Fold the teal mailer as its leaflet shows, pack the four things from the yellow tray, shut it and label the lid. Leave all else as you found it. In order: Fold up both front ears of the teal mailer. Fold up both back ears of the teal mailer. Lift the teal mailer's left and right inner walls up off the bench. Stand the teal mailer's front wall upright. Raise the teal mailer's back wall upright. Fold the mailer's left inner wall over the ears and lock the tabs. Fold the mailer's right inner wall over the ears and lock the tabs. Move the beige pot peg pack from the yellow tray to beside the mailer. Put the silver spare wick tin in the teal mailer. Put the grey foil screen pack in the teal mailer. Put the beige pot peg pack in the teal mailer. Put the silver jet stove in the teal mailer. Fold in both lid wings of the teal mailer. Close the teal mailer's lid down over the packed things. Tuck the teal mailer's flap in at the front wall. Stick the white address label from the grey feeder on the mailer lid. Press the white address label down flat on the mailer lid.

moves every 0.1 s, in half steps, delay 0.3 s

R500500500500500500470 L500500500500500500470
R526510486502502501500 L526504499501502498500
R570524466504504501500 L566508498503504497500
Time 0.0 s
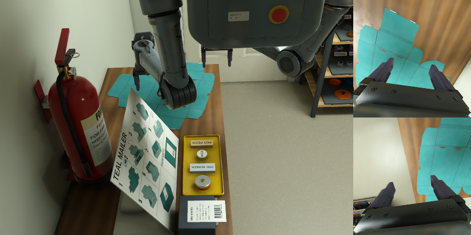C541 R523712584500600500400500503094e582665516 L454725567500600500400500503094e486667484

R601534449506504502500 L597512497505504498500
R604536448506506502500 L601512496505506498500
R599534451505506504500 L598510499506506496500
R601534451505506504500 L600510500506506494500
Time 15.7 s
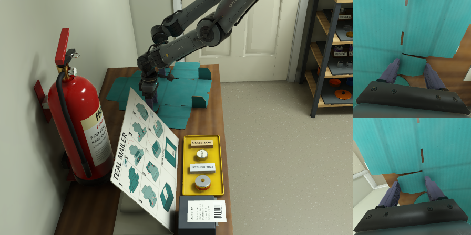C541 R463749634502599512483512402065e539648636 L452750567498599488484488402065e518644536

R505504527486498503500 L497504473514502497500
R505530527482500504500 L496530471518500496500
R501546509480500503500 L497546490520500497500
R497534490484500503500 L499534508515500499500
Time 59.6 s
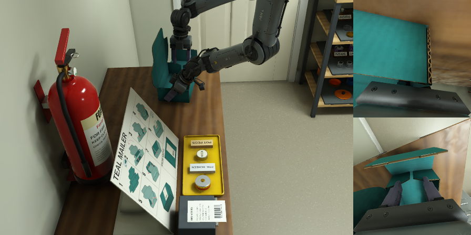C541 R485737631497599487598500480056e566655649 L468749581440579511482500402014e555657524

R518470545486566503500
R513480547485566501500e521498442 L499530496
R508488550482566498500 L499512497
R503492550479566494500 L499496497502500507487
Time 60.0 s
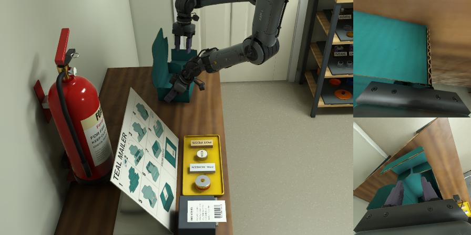C541 R488723637488598482585500448046e573657637 L468750581441580511482500402024e555657525

R499496551477566494500 L499494497
R498502548475564493500e454492486 L496494499502500507495
R500506553476564491500e462494510 L497498501
R503512556478562490500e477496517 L499502504
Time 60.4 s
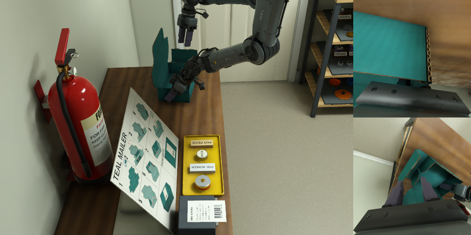C541 R489720648480595475549488414046e572657625 L469749581442581511482500402014e555657524

R506534549478560490500e501502522 L499504502
R505560540482552491500e520506528
R501588515489532496500
R495604490
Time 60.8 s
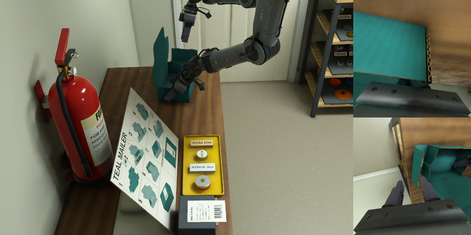C541 R489723659472591469503469405046e563655623 L468749581440579511482500402013e555657524

R495580479503500499500
R492540476503498497500
R484512475501498496500
R482496474499498496500
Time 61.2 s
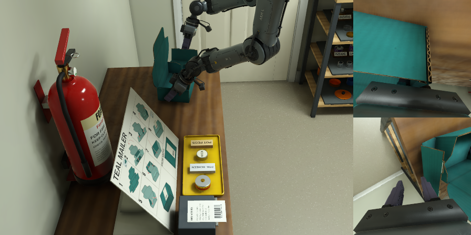C541 R489741660469589468483462409046e568657631 L468749581441580511481500402013e555657524

R481484476499498496500 L500502500
R482478472499498496500
R484476469
R485480465
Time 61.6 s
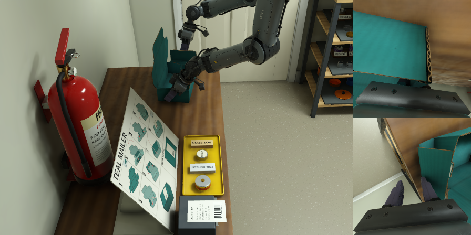C541 R485743655472591468483463409046e567656632 L468749581441580510483500401013e555656524

R488486462
R490490458
R491496454
R492500452
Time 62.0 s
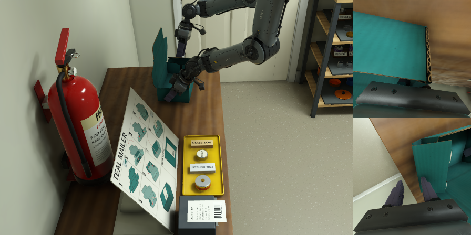C541 R482738649474591468483463409046e567656628 L468749581441580510483500401013e555656525

R491500448
R491502448501500503497 L501500503501502504500
R493506455505502508500
R494510464514506516496
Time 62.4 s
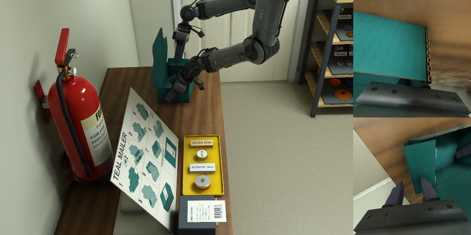C541 R480737639474591468483463409046e569656623 L468749581441580510483500402013e555656525

R497516473525508520500
R498522482533506520500
R498528493537506522500
R498532499538506524493
